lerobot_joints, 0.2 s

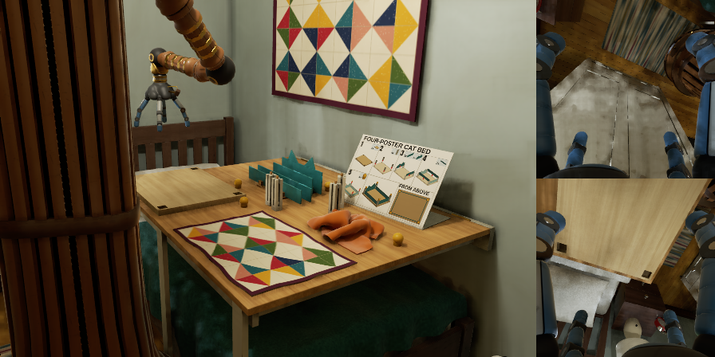R joints 51 47 -82 94 47 -98 -49, 675 -248 287, 0 0 -100, 8 100 0, 195, tips 0 -110 179, 109 0 179, 0 109 179, -109 0 179. L joints -42 47 84 95 -47 -98 43, 664 327 289, 0 0 -100, 0 -100 0, 195, tips 0 110 179, 110 0 179, 0 -110 179, -110 0 179. Torso joints 682. Base. Camera -1393 -290 645, 94 -20 -29, -20 -98 2
{"right_j1.pos": 50.8, "right_j2.pos": 46.8, "right_j3.pos": -82.4, "right_j4.pos": 94.0, "right_j5.pos": 46.7, "right_j6.pos": -98.0, "right_j7.pos": -48.7, "right_grip.pos": 100, "right_thumb_x.pos": 0.0, "right_thumb_y.pos": -109.6, "right_thumb_z.pos": 178.9, "right_index_x.pos": 109.4, "right_index_y.pos": 0.0, "right_index_z.pos": 179.0, "right_middle_x.pos": 0.0, "right_middle_y.pos": 109.4, "right_middle_z.pos": 179.0, "right_ring_x.pos": -109.4, "right_ring_y.pos": 0.0, "right_ring_z.pos": 179.0, "left_j1.pos": -42.3, "left_j2.pos": 47.4, "left_j3.pos": 83.6, "left_j4.pos": 94.9, "left_j5.pos": -47.4, "left_j6.pos": -97.8, "left_j7.pos": 43.1, "left_grip.pos": 100, "left_thumb_x.pos": 0.0, "left_thumb_y.pos": 109.7, "left_thumb_z.pos": 178.8, "left_index_x.pos": 109.8, "left_index_y.pos": 0.0, "left_index_z.pos": 178.8, "left_middle_x.pos": 0.0, "left_middle_y.pos": -109.8, "left_middle_z.pos": 178.8, "left_ring_x.pos": -109.8, "left_ring_y.pos": 0.0, "left_ring_z.pos": 178.8, "t1.pos": 681.8, "forward.pos": 0.0, "left.pos": 0.0, "turn_left.pos": 0.0}

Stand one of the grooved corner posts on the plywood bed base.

{"right_j1.pos": 55.9, "right_j2.pos": 44.3, "right_j3.pos": -83.1, "right_j4.pos": 97.1, "right_j5.pos": 44.7, "right_j6.pos": -99.5, "right_j7.pos": -44.4, "right_grip.pos": 100, "right_thumb_x.pos": 0.0, "right_thumb_y.pos": -109.6, "right_thumb_z.pos": 178.9, "right_index_x.pos": 109.4, "right_index_y.pos": 0.0, "right_index_z.pos": 179.0, "right_middle_x.pos": 0.0, "right_middle_y.pos": 109.4, "right_middle_z.pos": 179.0, "right_ring_x.pos": -109.4, "right_ring_y.pos": 0.0, "right_ring_z.pos": 179.0, "left_j1.pos": -42.4, "left_j2.pos": 47.4, "left_j3.pos": 83.6, "left_j4.pos": 94.9, "left_j5.pos": -47.4, "left_j6.pos": -97.8, "left_j7.pos": 43.1, "left_grip.pos": 100, "left_thumb_x.pos": 0.0, "left_thumb_y.pos": 109.7, "left_thumb_z.pos": 178.8, "left_index_x.pos": 109.8, "left_index_y.pos": 0.0, "left_index_z.pos": 178.8, "left_middle_x.pos": 0.0, "left_middle_y.pos": -109.8, "left_middle_z.pos": 178.8, "left_ring_x.pos": -109.8, "left_ring_y.pos": 0.0, "left_ring_z.pos": 178.8, "t1.pos": 681.7, "forward.pos": -0.1, "left.pos": 0.0, "turn_left.pos": 0.0}
